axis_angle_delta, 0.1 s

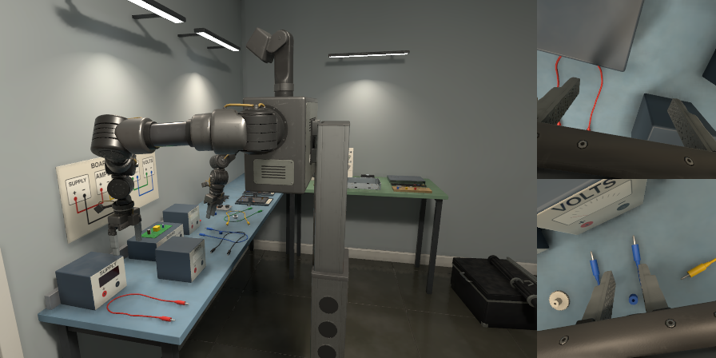R 503 -386 92, 29 -5 -96, -16 -99 0, 30. L 577 147 161, 0 0 -100, 0 -100 0, 110. Base. Camera -152 1040 630, 23 -95 -22, -97 -24 -1

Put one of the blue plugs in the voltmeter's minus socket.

right position: 0.7 -1.4 -2.1; rotation: 0.00 -0.01 -1.00 1.7; gripper: 2.7
left position: 0.0 0.0 0.0
base: 0.0 0.0 0.0
